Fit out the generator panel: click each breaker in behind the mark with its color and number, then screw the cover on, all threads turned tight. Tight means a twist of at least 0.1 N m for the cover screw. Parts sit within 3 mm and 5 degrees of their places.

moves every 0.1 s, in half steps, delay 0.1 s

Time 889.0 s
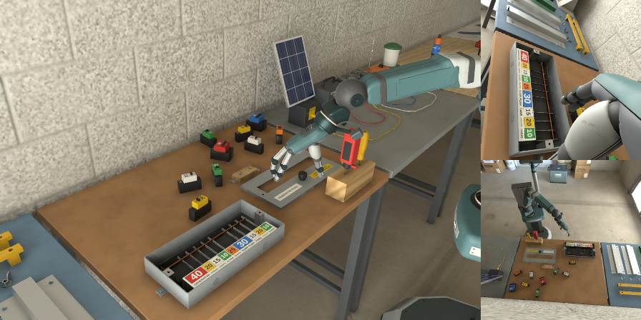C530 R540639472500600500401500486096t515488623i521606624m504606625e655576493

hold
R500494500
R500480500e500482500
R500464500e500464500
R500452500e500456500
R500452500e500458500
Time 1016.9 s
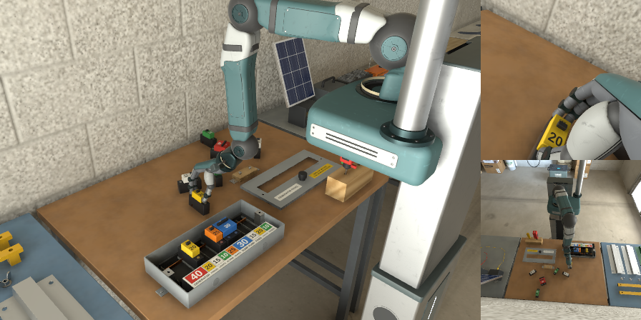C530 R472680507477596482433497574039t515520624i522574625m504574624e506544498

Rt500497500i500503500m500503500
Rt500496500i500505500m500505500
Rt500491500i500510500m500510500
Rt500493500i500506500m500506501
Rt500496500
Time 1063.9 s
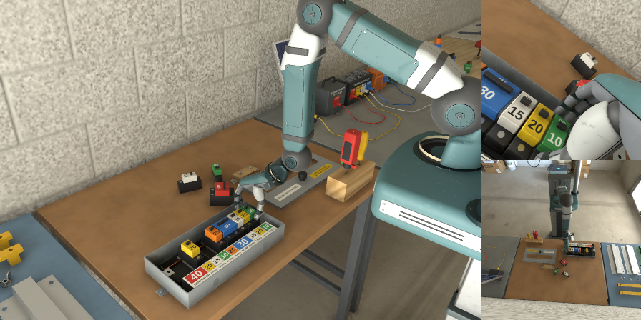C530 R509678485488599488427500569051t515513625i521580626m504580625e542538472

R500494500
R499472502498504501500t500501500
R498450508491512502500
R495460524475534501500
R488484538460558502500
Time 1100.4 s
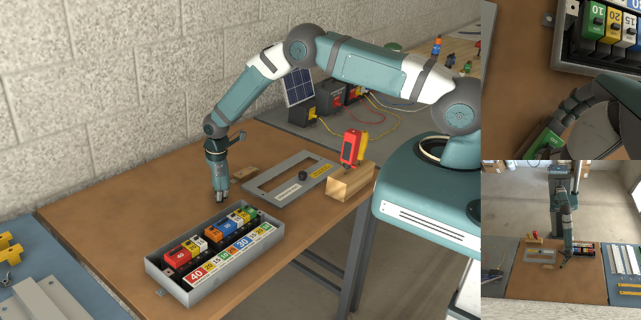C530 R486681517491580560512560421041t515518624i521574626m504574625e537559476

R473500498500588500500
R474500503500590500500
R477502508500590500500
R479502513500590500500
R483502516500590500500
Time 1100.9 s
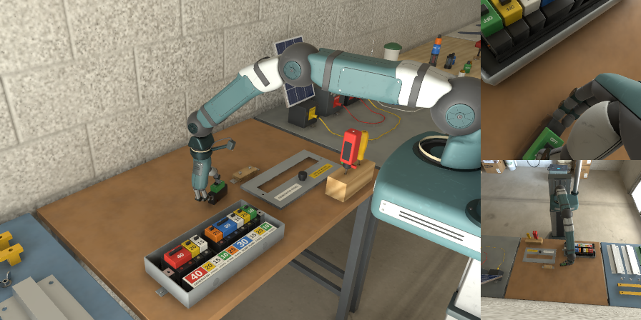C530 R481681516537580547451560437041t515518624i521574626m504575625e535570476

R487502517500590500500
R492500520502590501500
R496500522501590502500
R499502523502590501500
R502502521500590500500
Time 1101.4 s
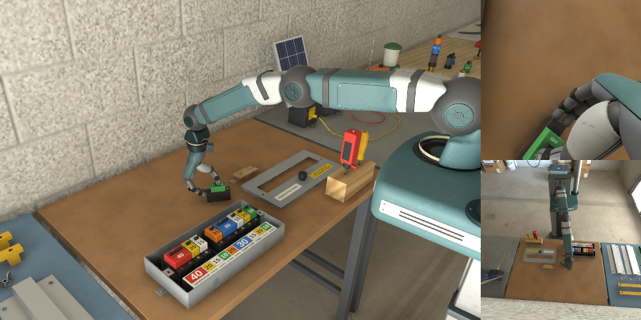C530 R479681519560580504420560495041t515518624i521574626m504575625e537583479

R506502521500590500500
R513500519500590500500
R516500515500588500500
R519502514500586500500
R516502509500570500500
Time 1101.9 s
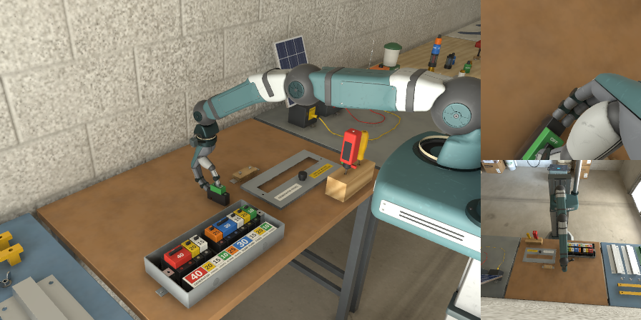C530 R480681522546580462438560551041t515518624i521574626m504575625e541582483

R513500504500550500500
R508500502500528500500
Rt501505500i500497500
Rt500502500i500499500m500499500
Rt500499500i500501500m500501500
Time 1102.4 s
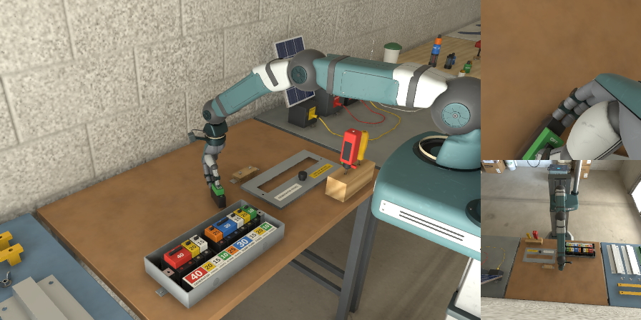C530 R483681523523580445469560574042t515518624i521574626m504575625e542575486

Rt500497500i500503500m500504500
Rt500495500i500505500m500506500
R500500500t500494500i500508500m500506500
Rt500496500m500504500
Rt500499500i500503500
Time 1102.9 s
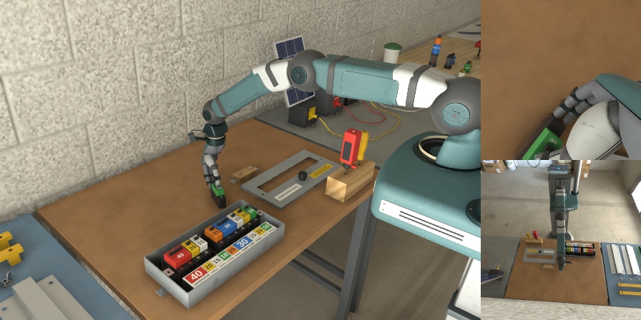C530 R483681523523580445469560574050t515513625i521578626m504579625e542575486

R500494500
R500466500
R501442498501500502500t500499500i500501500m500502500
R504448493512504516500
R510468488524508530500m500501500
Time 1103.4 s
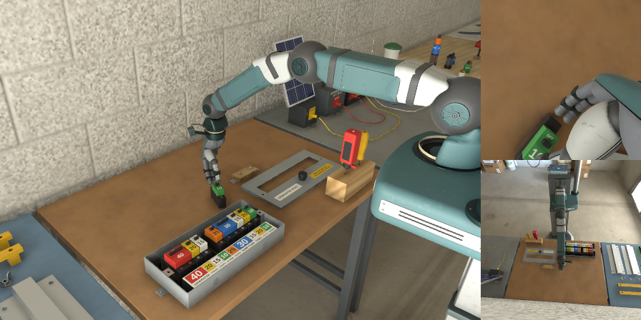C530 R482675523523581445468559574056t515511625i521583626m504582625e542568485

R515482484531510543500
R519496479536512553500
R520506475539512558500
R518508476534512554500
R514506481526508545500
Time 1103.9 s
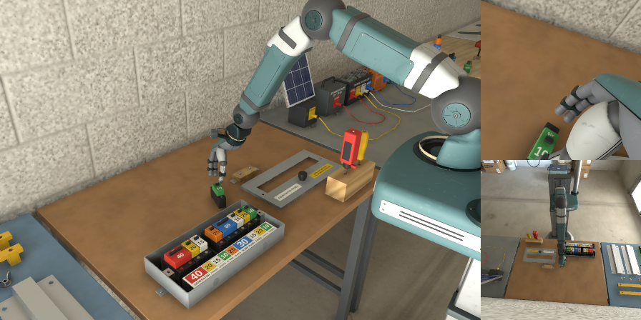C530 R485671520482594471459520589058t515510625i521583626m504583625e546543481

R507504490515504525500
hold
hold
hold
R500520500
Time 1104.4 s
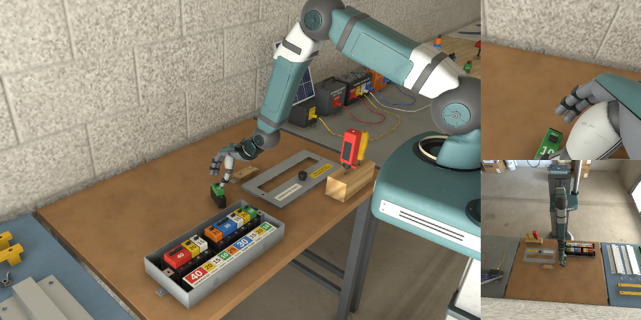C530 R486672518461591484461500592058t515510625i521583626m504583625e546543481

R502538501
R502540501
R500530500t500505500i500495500m500495500
R500516500
R502506501m500495500
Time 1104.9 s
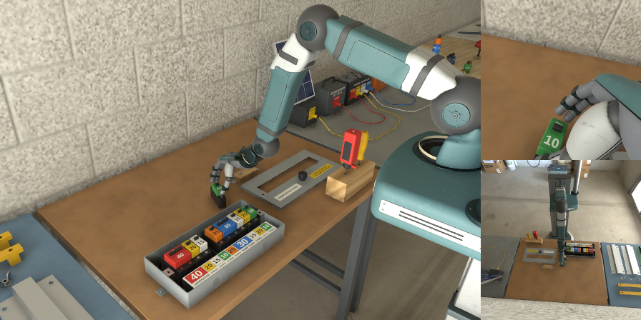C530 R486679518461591484461500592056t515511625i521582626m504582625e544550483

Rt500504500i500495500m500495500
Rt500504500m500496500
Rt500504500
Rt500506499i500495499m500498500
Rt501516497i500489498m500495499
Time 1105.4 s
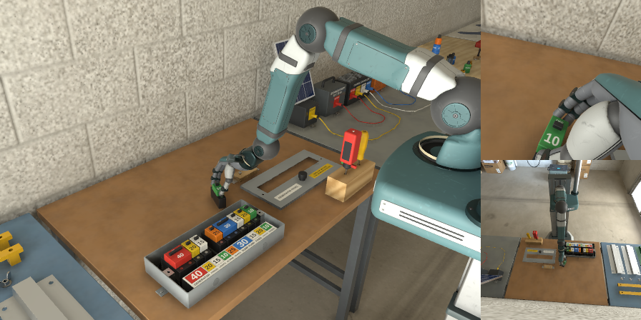C530 R486680518461591484461500592044t515517625i521576626m504576625e544551483

R500494500t502525494i499483496m500491498
R500460500t502527493i499482496
R499424496t503528492i499480495m500488497
R497410470500496500500t503528492
R496416438500490500500
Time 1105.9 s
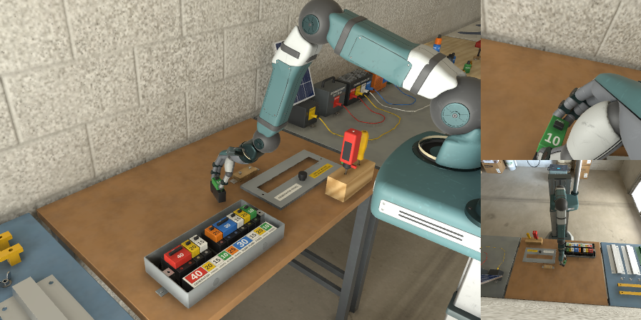C530 R486672517461591484461500592039t515520624i521573625m504574625e546543481

R491434403500484500500
R487452375498478499500
R487462362498476499500
R486464360500474500500
R484462357500472500500
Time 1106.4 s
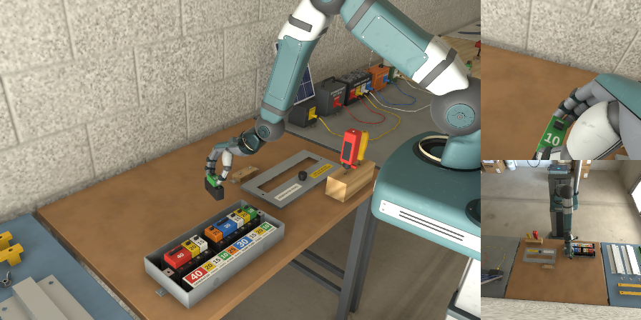C530 R484655491464591478447500585039t515520624i521573625m504574625e547526466

R486468360498472499500
R489496378498476499500
R490530403498480499500
R492560443500488500500
R496568478
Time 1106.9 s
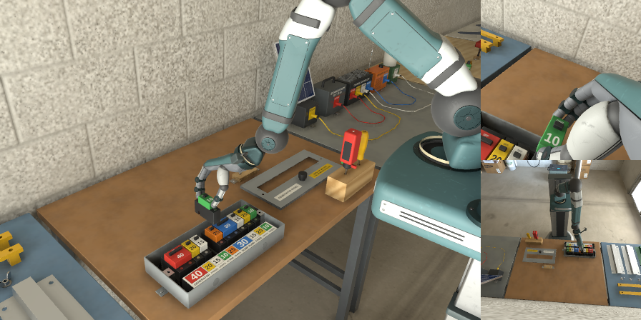C530 R482652459470591470429500571039t515520624i521573625m504574625e544522450

R500546494
hold
Rt501529492
hold
R500502500
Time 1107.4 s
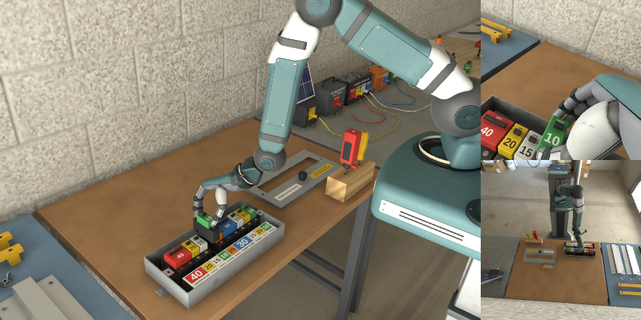C530 R481662456471590469428500569039t515520624i521573625m504574625e538530450

R501514502
R503530503501500502500
R503546503
R501554502
R500548500
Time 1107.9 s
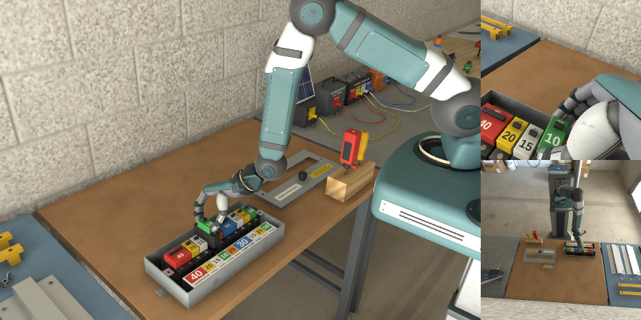C530 R482668457470590470428499569039t515520624i521573625m504574625e535535451

R500536500
R502528501
R501524502
R502526501
R504530501
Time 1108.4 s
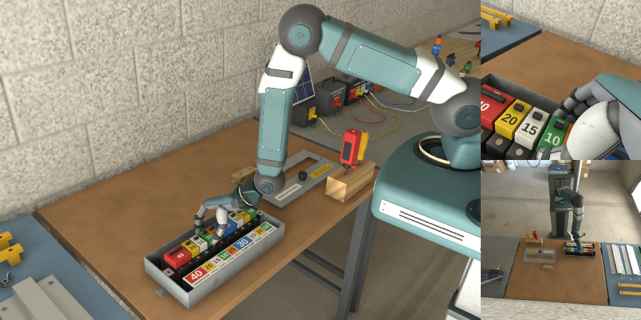C530 R481677457469590470428499569039t515519624i521573625m504574625e531544452

R502530501
R504526501t501529492m500491498
R504516501
R504504501
R502494501
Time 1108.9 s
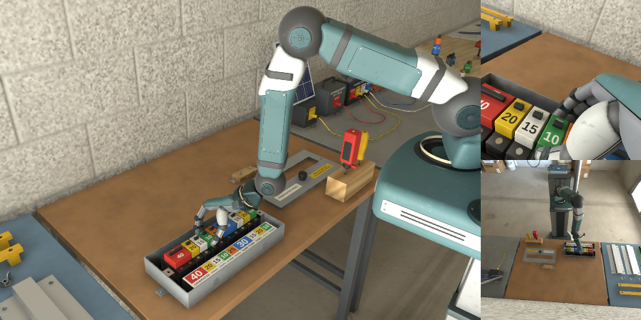C530 R481678457469590470428498569039t517519624i521573625m505573624e531545452

R504488501
hold
R503490503
hold
hold
R504496501t504540485i499472491m500485495
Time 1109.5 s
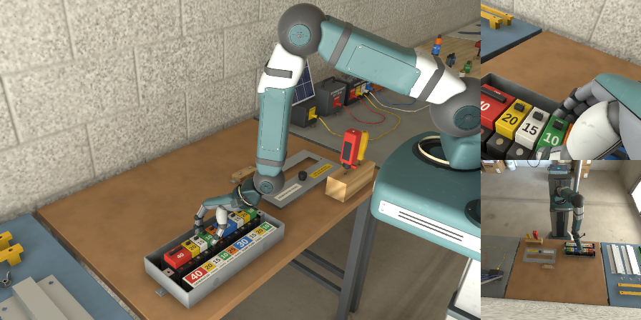C530 R481677456470590470428499569039t516520624i521573625m504574625e531544452

R504500501t503534489i499477493m500487496
Rt501512498i500492499m500496499
Rt500498500i500501500m500501500
Rt500496500i500503500m500503500
Rt500495500i500505500m500505500
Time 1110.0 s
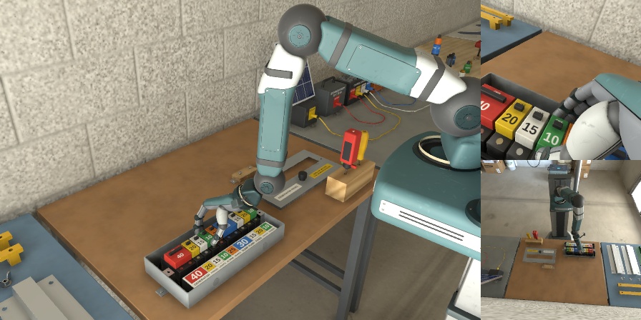C530 R481677457470590470428499569042t516518624i521575626m504575625e531544452

Rt499491500i500509500m500509500
Rt499494500i500506500m500507500
Rt499497500m500503500
R499494502m500499500
R499464502t500501500i500499500
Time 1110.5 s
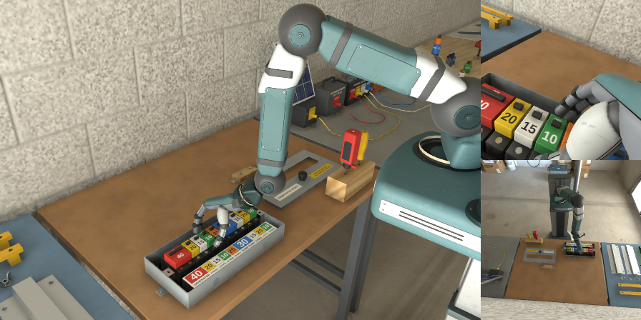C530 R482677457470590470428499569058t515510624i521583626m504583625e531544452

R503434505t500506500i500495500m500495500
R522432525506500500500t500505500m500495500
R545450551513500498500t500505500i500495500
R564480578520500498500t500505499i500497499
R578504594524502497500t501516498i500490499m500495499
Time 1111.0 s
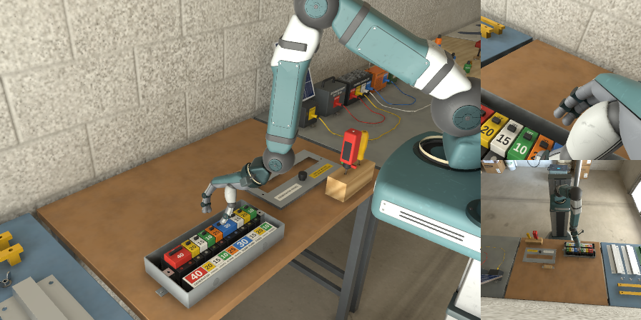C530 R488664465470592476428495569047t515516624i521577626m504578625e538532455

R587514601527504494500t500505500i500496500m500497500
R590514604528504492500t499496500i500502500m500501500
R589514606528506490500t499492501m500502500
R587516606528506490500i500504500
R587516606527506487500
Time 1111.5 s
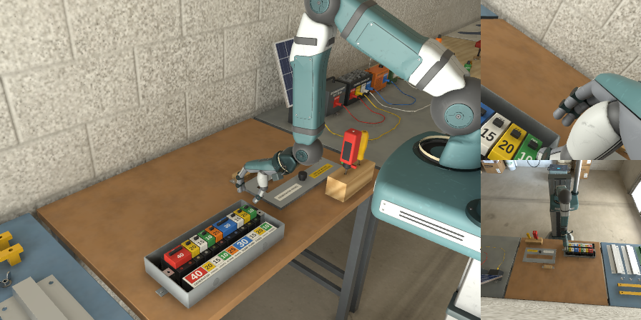C530 R509667490475597498429483569042t515519624i521575625m504577625e546533473

R587516606525508485500t500499500
R589516606525508485500
R589516606526508483500
R589516608525506480500
R589516608523506478500
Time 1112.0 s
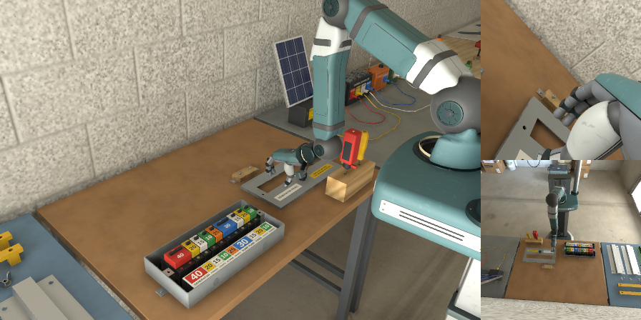C530 R535672521491596525431476568044t515517624i521577625m504577625e558539492

R587516606521506477500
R585516601519506479500
R566524580516504482500
R543532551510502488500
R522524525504500493500
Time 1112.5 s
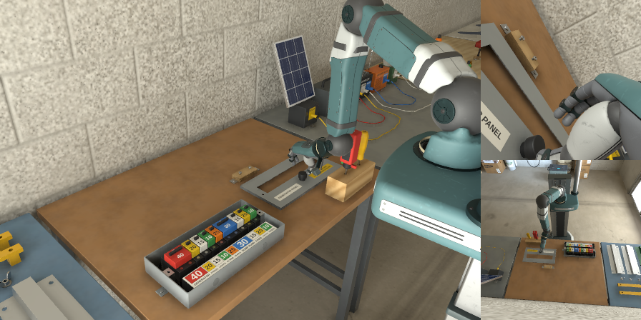C530 R555677546510591541430477567044t515517624i521577625m504577625e573545505

hold
hold
hold
R498520499
R496538501
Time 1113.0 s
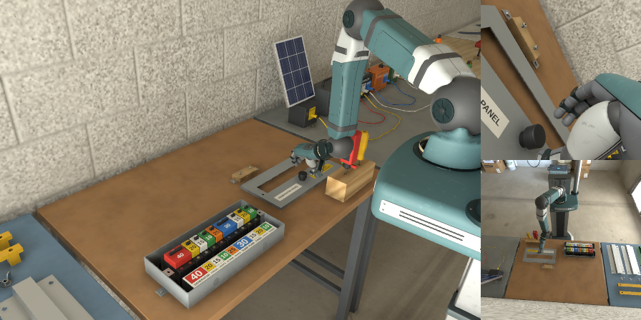C530 R557679548512590542429478567044t515517624i521577625m504577625e575548507

R496540501
R498532501t500506500i500494500m500495500
R500518500t500512500i500488500m500489500
Rt501511500i500488500m500489500
Rt502503500i500499500m500499500
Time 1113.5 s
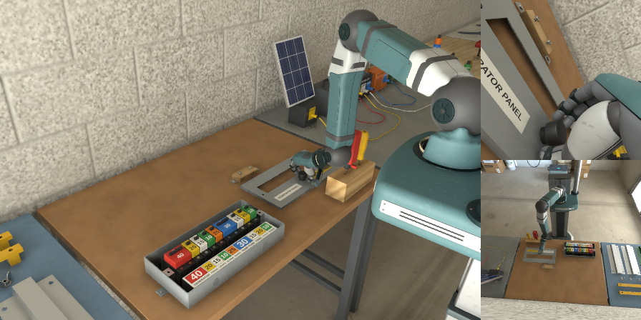C530 R557687548511590542429478567029t513525624i521569625m504569625e574556508

Rt503508498i500496498m500500499
Rt503516495i500491497m500497498
R498496501t504519494i500488496m500495498
R498464501
R497428497t503518494i499486496m500494498
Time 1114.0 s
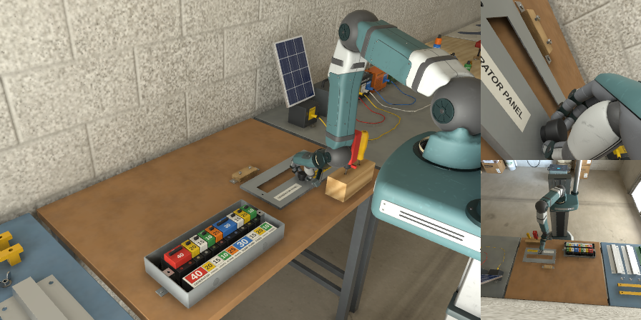C530 R556687548512590541429478567023t514529623i522568625m504567624e574556508

R489410480501496502500
R477408460501492502500t502518495
R457426429502484501500
R441446403502476501500
R435458389500472500500
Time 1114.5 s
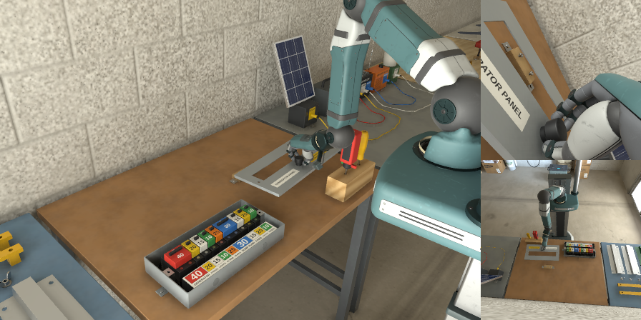C530 R550666537507590543423478560023t514529623i522568625m503567624e572537500

R434460386499472502500
R432460386501470502500
R430462385501468502500
R432462386501466502500
R432460386499466502500
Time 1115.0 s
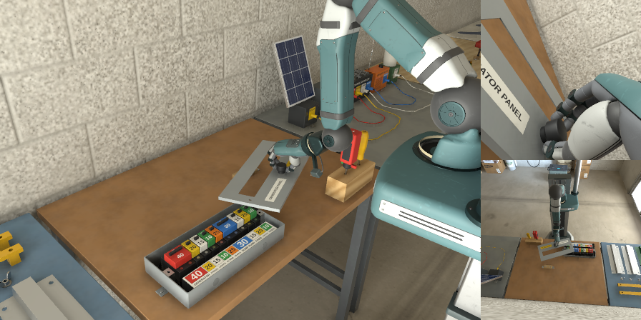C530 R532656508495590544410477537023t513529623i522567625m503567624e559526483

R430460385499464502500
R431460383499464502500
R431460383499464504500
R433460384499464504500
R433460384499464504500
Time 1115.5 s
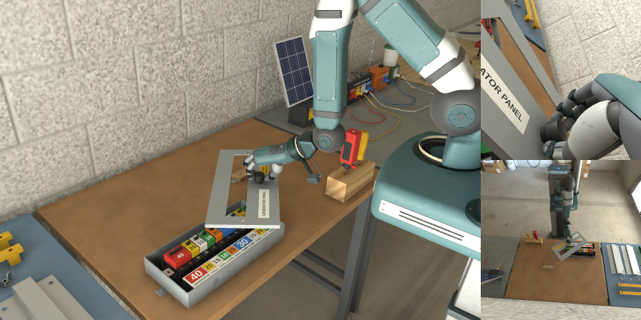C530 R514646478481590539403476506023t513529623i522567625m503567624e553516461

R430458385499466504500
R431458383499466504500
R431460383499468502500
R433460384499468502500
R431458383499470504500
